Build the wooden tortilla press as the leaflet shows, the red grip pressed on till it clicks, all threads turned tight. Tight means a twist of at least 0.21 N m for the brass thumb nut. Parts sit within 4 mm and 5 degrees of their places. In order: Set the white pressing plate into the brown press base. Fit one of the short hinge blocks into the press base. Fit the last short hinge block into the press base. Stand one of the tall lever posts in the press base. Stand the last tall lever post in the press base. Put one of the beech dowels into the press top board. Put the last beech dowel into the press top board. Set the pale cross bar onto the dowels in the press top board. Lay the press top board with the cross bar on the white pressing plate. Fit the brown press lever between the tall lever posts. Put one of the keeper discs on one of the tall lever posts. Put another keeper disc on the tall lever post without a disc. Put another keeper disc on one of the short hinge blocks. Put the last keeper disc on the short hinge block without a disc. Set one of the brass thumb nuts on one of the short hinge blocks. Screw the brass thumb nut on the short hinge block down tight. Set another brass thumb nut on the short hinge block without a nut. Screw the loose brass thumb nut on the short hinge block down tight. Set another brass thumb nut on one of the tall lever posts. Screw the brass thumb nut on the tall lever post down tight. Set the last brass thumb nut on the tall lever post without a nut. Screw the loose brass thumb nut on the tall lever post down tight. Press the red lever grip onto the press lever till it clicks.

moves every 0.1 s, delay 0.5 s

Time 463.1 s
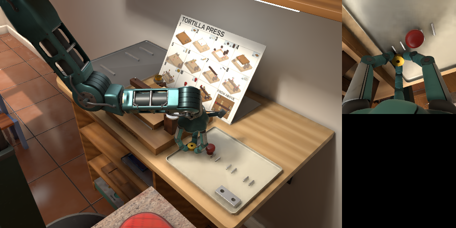C537 R514674440500600500469500405026t500478653i517510653m481511654e440615430

hold
Rm510493496
hold
R499497499
R499493499
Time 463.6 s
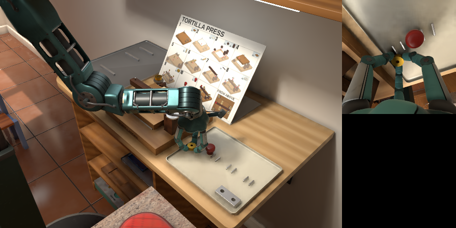C537 R514674440500600500469500405023t500479653i515509652m482510653e440615430

R499489499m510493495
R498488499m510493495
R498491499m510493495
R498496499m510492495
R499499499m510492495
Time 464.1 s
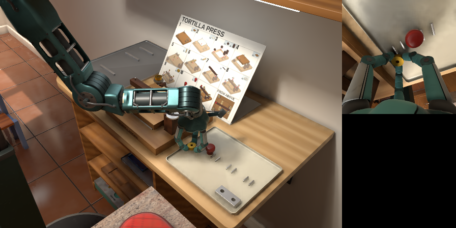C537 R514673440500600500469500405023t500479653i515509652m482510653e440615430

Rt500510496i492495497m511492495
Rm511492494
R499498499i492495496m511491494e509492504
R499491499m511491494e509485504
R498483499t500511495i491495495m511491494e509478504
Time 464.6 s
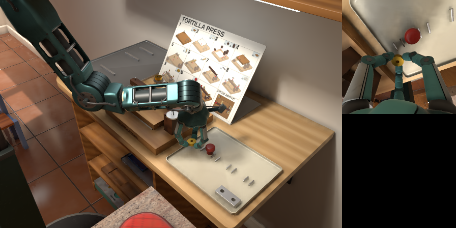C537 R514669440500600500469500405023t500478653i515509652m482510653e440615430

R498477499m511491494e509474504
R498476499m512491494e510473504
R499479498i491494495m512490493e510473504
R499486498m512490494e510477504
Rm512490494e510486504
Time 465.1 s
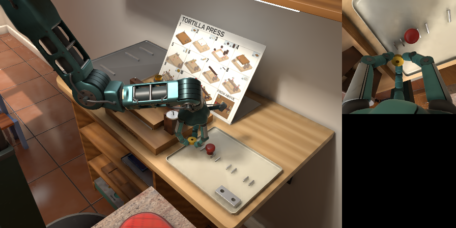C537 R514666440500600500469500405023t500478653i515509652m482510653e441613430

Rm512490494
Rm512490494
Rm512490493
Rm512490493
R498495499m512490493
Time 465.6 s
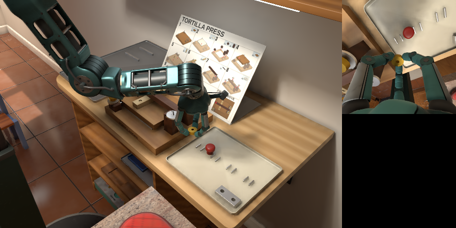C537 R514656440500600500469500405023t500479653i515509652m482510653e440603430

R498483499m512490494
R496471501m512490493
R491461504500498499500t500512495i491494495m512489493
R480462509500496500500i490494495m512489493
R466473516500493500500m512489493
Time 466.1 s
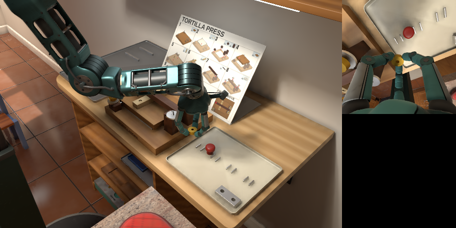C537 R514657440500600500469500405023t500479653i515509652m482510653e440602430

R457487521500491501500m512489493
R457497521500491501500i491494495m512489493
R465502517500492501500i491494495m512489493
R478508510i491494495m512489493
R490511503500498501500i491494495m512489493
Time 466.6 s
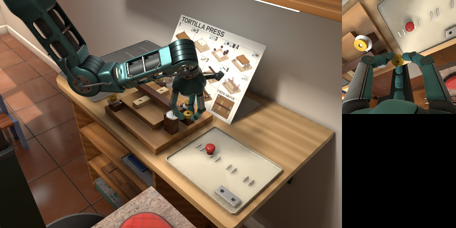C537 R509640442501600500473500404023t500479653i515509652m482510653e439603430

R496509500i491494495m512489492
R498505499501499500500i491494495m512489492
Ri491494496m512489493
Ri491494495m512489493
Ri491494495m512489493
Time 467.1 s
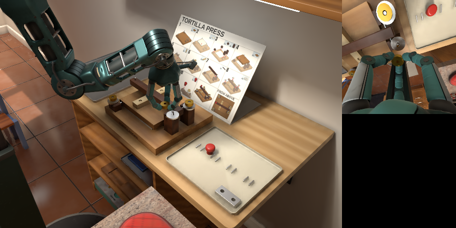C537 R493640451501600499485499401023t500479653i515509652m482510653e426608434

Ri491494495m512489493
Ri491494495m512489493
Rm512488493
R502501499i491494496m512488493
R510503502503500500500i492494496m512488493
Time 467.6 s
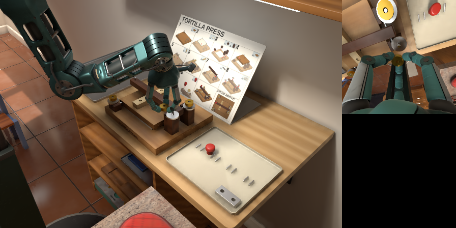C537 R492642452500600500486500401023t500479653i515509652m482510652e425608434

R515505503504500499500i492494496m512488493
R514506502504500499500i491494495m512488493
R510506501503501499500i491494495m512488493
R504506500502503500500i491494495m512488493
R499506499500506500500i492494496m512488494
R498505499500509500500i492494496m511488494
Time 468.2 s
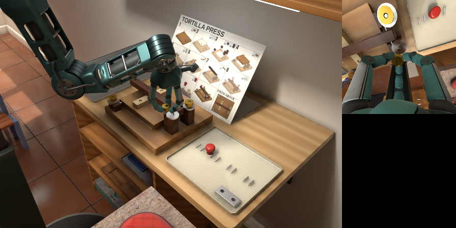C537 R495643453500600502486502401023t500479653i515509652m482510652e426608434

R498505499500511499500i492494496m512488493
R499503499500512499500i492494496m512488493
R499502498500512500500i492494496m512488493
R499502498500512500500i492494496m512488493
R499502499500511499500i492494496m512488493
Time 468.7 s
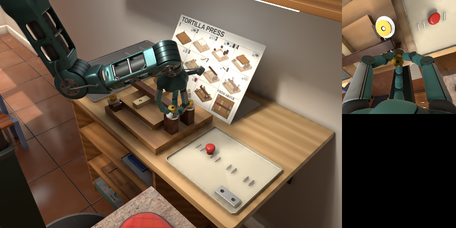C537 R499645453501600505480505402023t500479653i515509652m482510653e429607434

R499502499500509499500i492494496m512488493
R499502499500506500500i492494496m512488493
R499502499500503500500i492494496m511488493
Ri492494496m511488493
Ri492494496m511488493
